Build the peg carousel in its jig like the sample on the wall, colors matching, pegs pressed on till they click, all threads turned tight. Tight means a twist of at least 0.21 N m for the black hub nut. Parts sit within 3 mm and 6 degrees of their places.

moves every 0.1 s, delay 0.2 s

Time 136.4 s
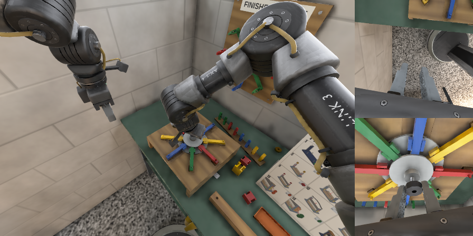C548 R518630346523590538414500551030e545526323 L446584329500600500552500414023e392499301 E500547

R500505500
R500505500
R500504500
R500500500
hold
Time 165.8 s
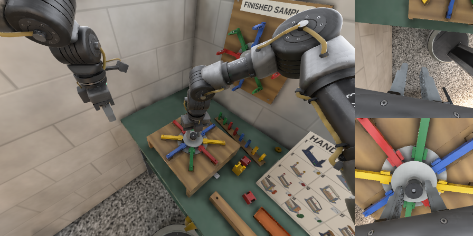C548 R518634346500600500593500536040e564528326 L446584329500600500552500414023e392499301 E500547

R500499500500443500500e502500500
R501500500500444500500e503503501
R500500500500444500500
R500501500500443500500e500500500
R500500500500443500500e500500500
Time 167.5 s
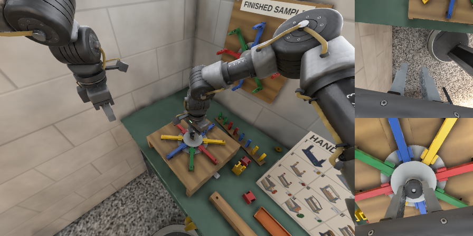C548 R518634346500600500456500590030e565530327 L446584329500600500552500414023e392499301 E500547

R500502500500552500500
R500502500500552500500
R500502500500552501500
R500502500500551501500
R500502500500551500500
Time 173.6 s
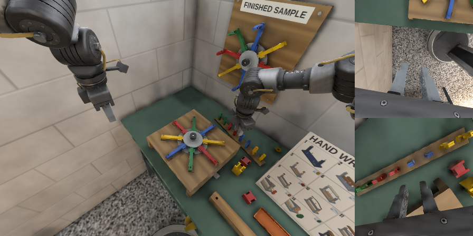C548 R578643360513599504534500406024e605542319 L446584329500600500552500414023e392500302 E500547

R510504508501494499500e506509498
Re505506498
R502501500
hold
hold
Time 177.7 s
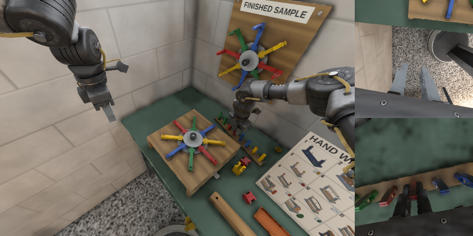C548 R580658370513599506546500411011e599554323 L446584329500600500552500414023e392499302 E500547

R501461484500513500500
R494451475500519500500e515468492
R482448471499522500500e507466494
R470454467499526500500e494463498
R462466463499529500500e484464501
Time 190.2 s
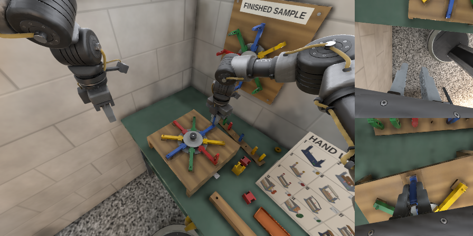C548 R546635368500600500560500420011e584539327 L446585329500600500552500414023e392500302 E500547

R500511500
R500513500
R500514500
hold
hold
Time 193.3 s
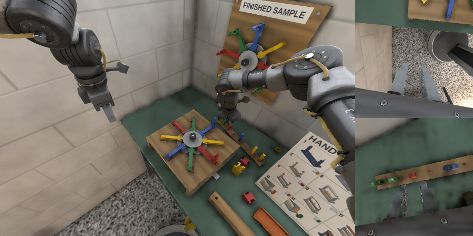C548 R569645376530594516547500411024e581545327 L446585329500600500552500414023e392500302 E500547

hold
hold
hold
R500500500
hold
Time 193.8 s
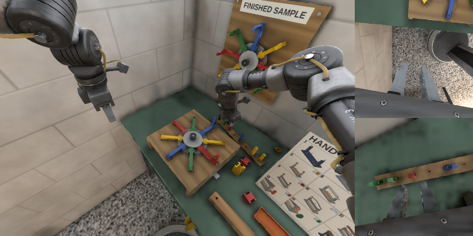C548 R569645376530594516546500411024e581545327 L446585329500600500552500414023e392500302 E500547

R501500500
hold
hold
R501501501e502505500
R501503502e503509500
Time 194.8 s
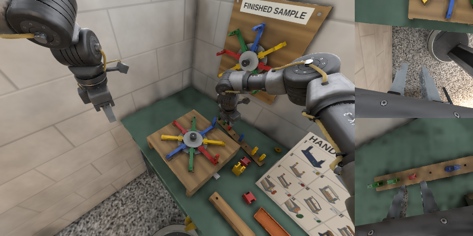C548 R570647377530594516546500411024e582549327 L446585329500600500552500414023e392500302 E500547

R509519505e502520499
R506513503e504517498
R503509501e501510499
R501504500
R500501500
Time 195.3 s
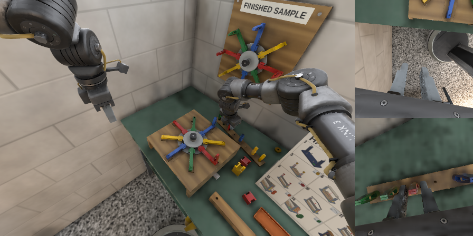C548 R575657379530594515546500411024e583559327 L446585329500600500552500414023e392500302 E500547

hold
hold
hold
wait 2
R499499500
hold
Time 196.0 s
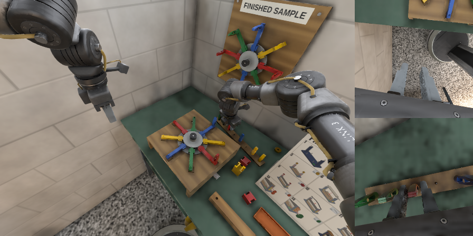C548 R575658379530594516546500411024e583560327 L446585329500600500552500414023e392500302 E500547

hold
hold
R500500500500500500476
hold
hold
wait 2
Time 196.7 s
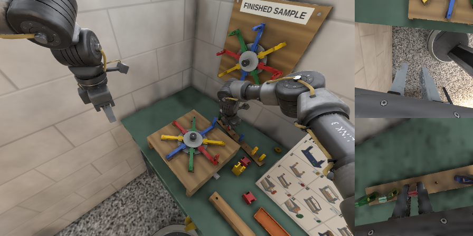C548 R575658380530594516546500411012e582560327 L446585329500600500552500414023e392500302 E500547

hold
R500496499
R499489499
R494477497500502500500
R484464491500504500500
R476454491
R471451495e484465502
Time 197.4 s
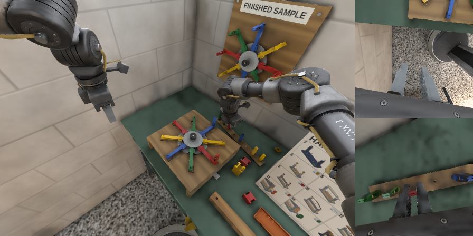C548 R573651378530594515545500411011e583553327 L446585329500600500552500414023e392500302 E500547

R467455499e476467502
R464465501499499500500
R461478501500497500500
R458489501500495500500
R457496500500485500500
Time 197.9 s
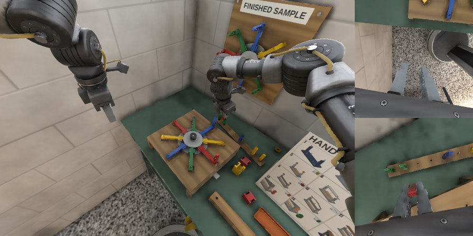C548 R556629377530594515544500410011e572540328 L446585329500600500552500414023e393500302 E500547

R456498500500469500500
R455499500500457500500
R456499500500451500500e499488498
R457500499500450501500e502488498
R457500498500450501500
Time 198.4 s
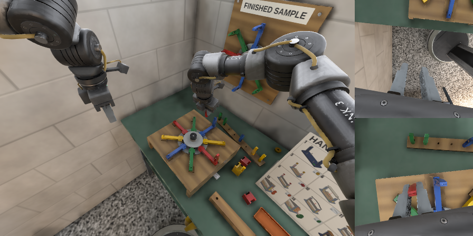C548 R532627377520594528582499443011e564536328 L446585329500600500552500414023e393500302 E500547

R456500498500450501500
R456500497500449501500
R458499496500455501500
R461499496500464501500
R468500497500475501500
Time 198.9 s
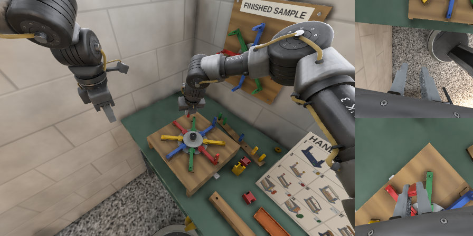C548 R509627376490594532595500532011e564533327 L446585329500600500552500414023e392500302 E500547

R480503498500488500500
R490505499500496500500
R497507499
R500507500
R501505500
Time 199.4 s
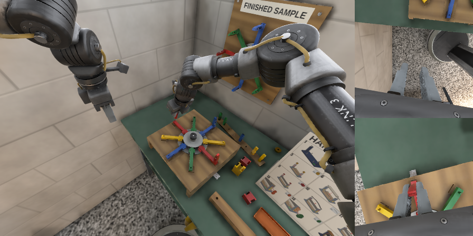C548 R497628375480594527581500559011e559535327 L446585329500600500552500414023e393500302 E500547

R500503500
hold
hold
hold
hold
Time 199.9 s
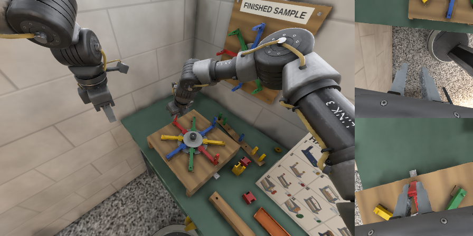C548 R497631375480594527581500559011e558537328 L446585329500600500552500414023e392500302 E500547

hold
R499501499
R498503499
R499505499500499500500
R500506500
R501506500
R500506500
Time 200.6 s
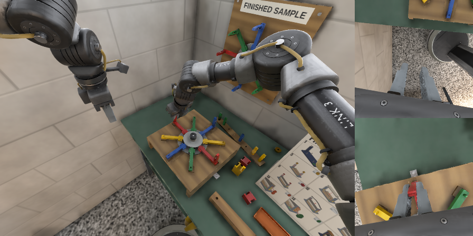C548 R496633375479594527580500560011e558538328 L446585329500600500552500414023e392500302 E500547

R500506500
R500507500e497502500
R500510500
R500511500
R500512500
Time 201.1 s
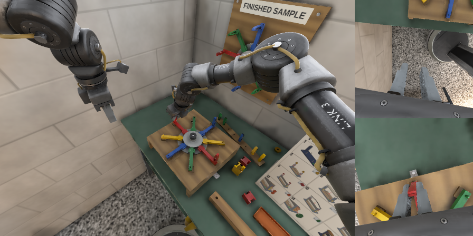C548 R496634375479594528580500560011e557539329 L446585329500600500552500414023e392500302 E500547

R500512500
R500513500
R500514500
hold
hold
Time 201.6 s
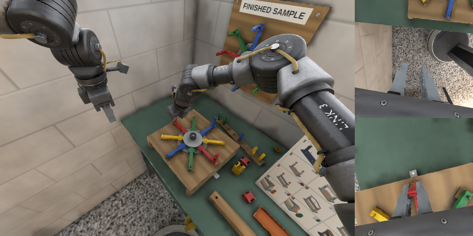C547 R496635376479594528580500560011e557540329 L446585330500600500552500414023e392500303 E500547

R501507500
R501502499
R501500499
R500500499500500500513
hold
hold
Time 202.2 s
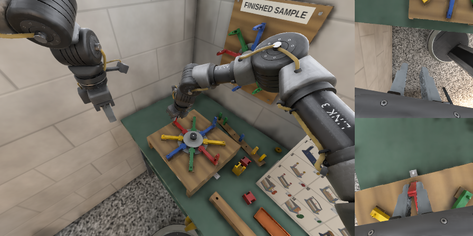C548 R496635374479594528580500560011e558539328 L446585329500600500552500414023e392500301 E500547

hold
R500499501
R500493500
R500485500
R501475499499500499500
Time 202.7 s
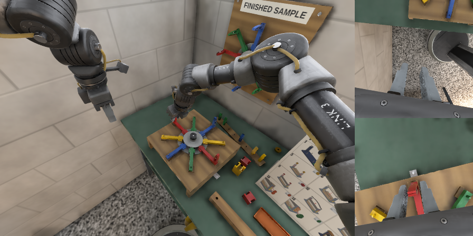C548 R496634374479594528580500560024e558538328 L446585329500600500552500414023e392500301 E500547

R502469499
R505473499499498500500
R511484498499494500500
R526494496499488500500
R539498494500482500500
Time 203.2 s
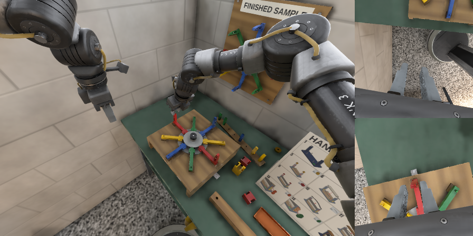C548 R499621374479594526578500563024e562529327 L446585329500600500552500414023e393500302 E500547

R549500491500477500500e549491494
R555500489500474500500e554494491
R558500488498472497500e549498490
R559501488497472493500e538501491
R560501489496472488500e524500493
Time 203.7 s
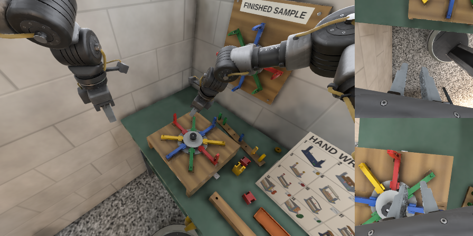C548 R524621369472595514545500590024e586526323 L446585329500600500552500414023e392500302 E500547

R562502489495472483500e511498496
R563507490497472479500e504501499
R562514490499473479500e507508500
R561525491500474483500e515517499
R557534493501475488500e523526497
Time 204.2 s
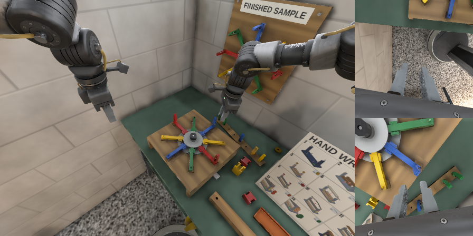C548 R554623364495600501499499600024e594526321 L446585329500600500552500414023e392500302 E500547

R551541493501477493500e528529494
R544541494501480497500e525524493
R530530496501486499500e518517494
R518518497500491499500e511511496
R507508499e505505498
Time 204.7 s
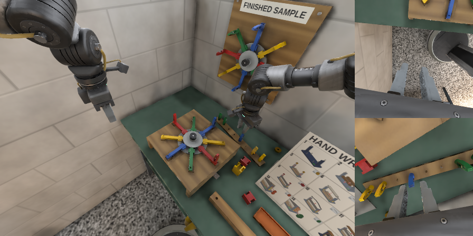C548 R582643360508600504457500590024e608540317 L446585329500600500552500414023e392500302 E500547

Re500501500
hold
hold
R501506500
R501514500
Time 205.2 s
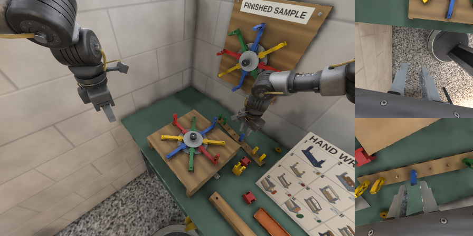C548 R584645359509600504454501589024e609541317 L446585329500600500552500414023e392500302 E500547

R501521500
R501523501
R500521501
R500517500
R500510500
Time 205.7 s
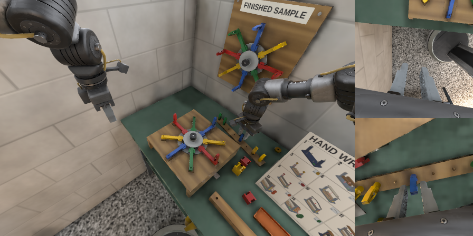C548 R585655360509600503454501589024e607548319 L446585329500600500552500414023e392500302 E500547

R500505499
hold
hold
R500500500
hold
R500500500500500500476
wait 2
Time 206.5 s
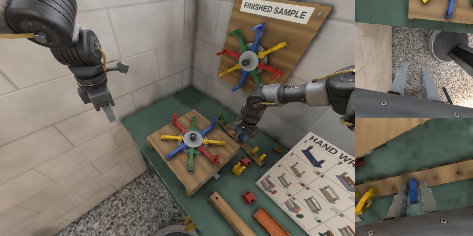C548 R585658360509600504454501589024e607550319 L446585329500600500552500414023e392500302 E500547

hold
R500499500
R500493500
R499484499
R496469498501499501500
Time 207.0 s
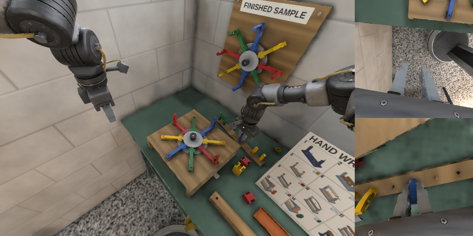C548 R585658360509600504454501589011e607549319 L446585329500600500552500414023e392500302 E500547

R490457497
R479450492500499501500
R467451487
R455460484499498500500
R447471481499497500500e472477508
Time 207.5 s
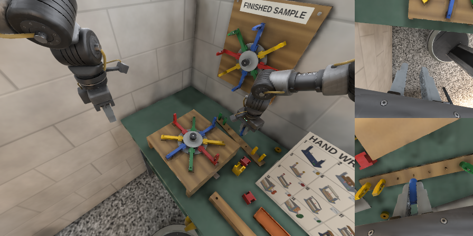C548 R578638357507600505453499588011e608535317 L446585329500600500552500414023e392500302 E500547

R443484480
R442494479500498500500
R443499479500497500500
R444500480500497500500
R443500479499497500500
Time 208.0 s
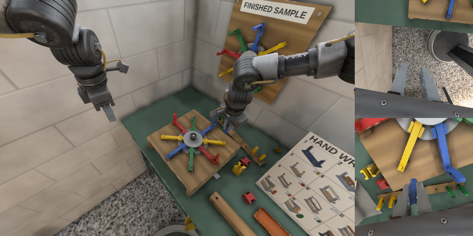C548 R550627347508600505449499586011e591528322 L446585329500600500552500414023e393500302 E500547

R443500479
R442500479500498501500
R442500479500497501500e447499502
R443500479500497500500e446499499
R444499480500497500500
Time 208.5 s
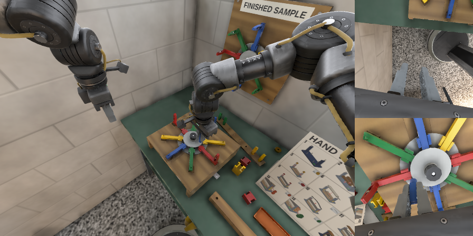C548 R519627336507600505445500584011e564529326 L446585329500600500552500414023e393500302 E500547

R450500481
R457500484500498501500
R471502489
R484504494
R494506498
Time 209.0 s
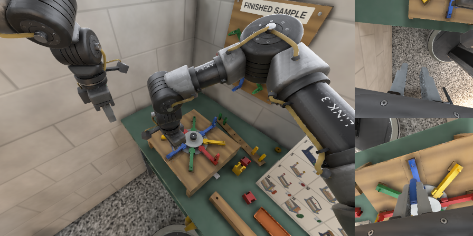C548 R492627326507600505441500581011e541531324 L446585329500600500552500414023e393500302 E500547

R499507500
R501506500
R500504500
hold
hold
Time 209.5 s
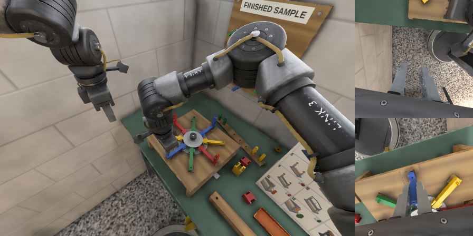C548 R490630325507600505441500581011e539533324 L446585329500600500552500414023e392500302 E500547

hold
R501500499500499500500
R502501498
R502502498500498500500
R502504498
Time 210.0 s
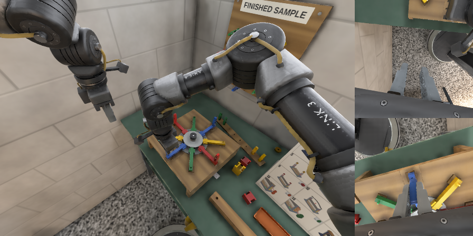C548 R490631325507600505441500581011e539533324 L446585329500600500552500414023e392500302 E500547

R501505499
R500506500
R500506500
R500506499
R500506499
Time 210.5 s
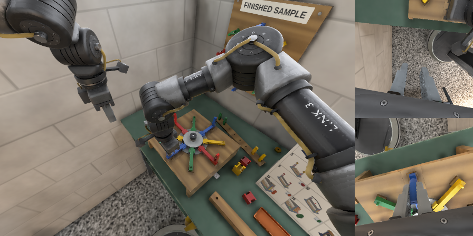C548 R490633325507600505440500580011e539535324 L446585329500600500552500414023e392500302 E500547

R500508499
R500510500
R500511500
R500513500
R500512500
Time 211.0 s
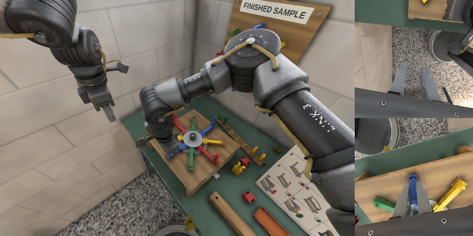C548 R490635325507600506440499580011e538536325 L446585329500600500552500414023e392500302 E500547

R500513499
hold
R500501502500500500500
R500501501
hold
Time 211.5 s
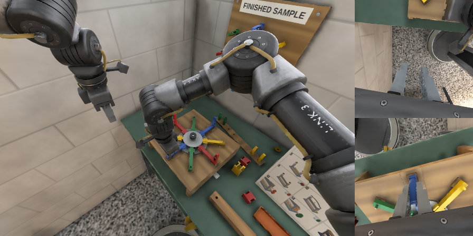C548 R490635325507600506440499580011e538536324 L446585329500600500552500414023e392500302 E500547

hold
hold
hold
R500501499499500500513
hold
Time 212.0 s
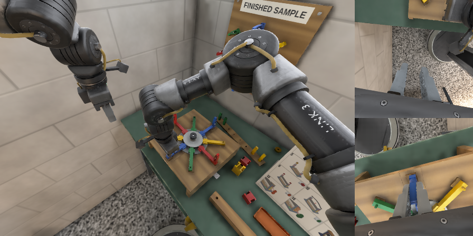C548 R490635325507600507440499580011e538536324 L446584329500600500552500414023e392500302 E500547

hold
hold
hold
R501495500
R501488500
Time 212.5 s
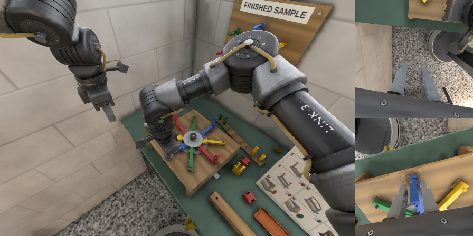C548 R490635325507600506440500580024e538536324 L446584329500600500552500414023e392500302 E500547

R500477499
R500468499499500500500
R504472500498500500500
R511482501
R524492504500501500500
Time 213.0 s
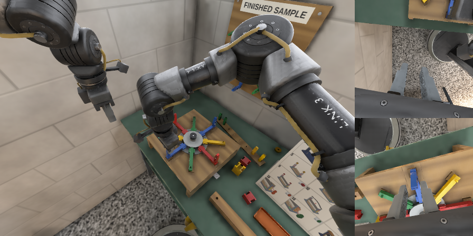C548 R491624325507600505440501580024e541528323 L446584329500600500552500414023e393500302 E500547

R538498506500502500500
R550500508500502500500
R558500509500503500500
R561500509500503500500
R560500508499503500500
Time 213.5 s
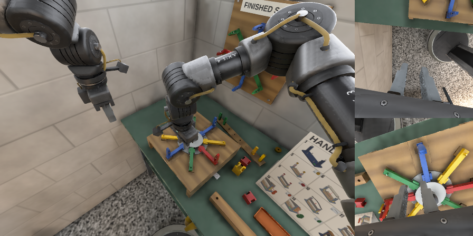C548 R512621328507600504442500582024e562525325 L446585329500600500552500414023e392500302 E500547

R559502508499503501500
R560506509499503502500e560503489
R559512509498503502500e558507486
R560518509498503502500e556513484
R559522508498502502500
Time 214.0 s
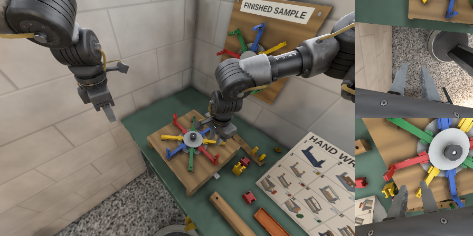C548 R541623332505600503446500584024e588526323 L446585329500600500552500414023e392500302 E500547

R560524508499502502500 L500500500
R559525508499503502500
R559525509499503502500
R557524508499503501500
R552522508500503500500
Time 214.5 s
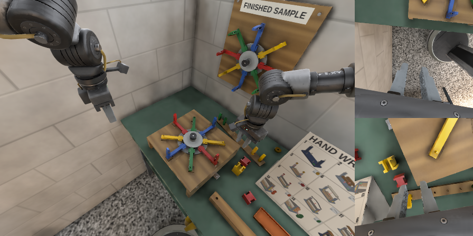C548 R576637337500600499451501587024e621538309 L446585329500600500552500414023e392500302 E500547

R539517506e516508487
R525512504501501500500
R512505502
hold
hold
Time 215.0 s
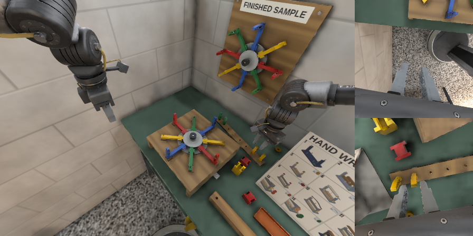C548 R594645340499600499454500589024e630542302 L446584329500600500552500414023e392500302 E500547

hold
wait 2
R500507500
R500514500
R500521500
R500524500500501500500
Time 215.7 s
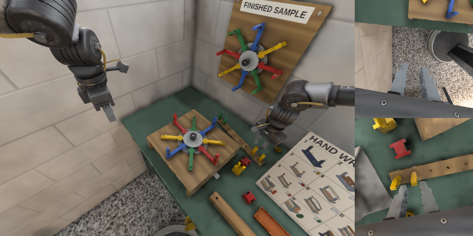C548 R595646340499600499454500589024e630543303 L446584329500600500552500414023e392500302 E500547

R500522500
R500517500
R500510500
R499505499
R499501500
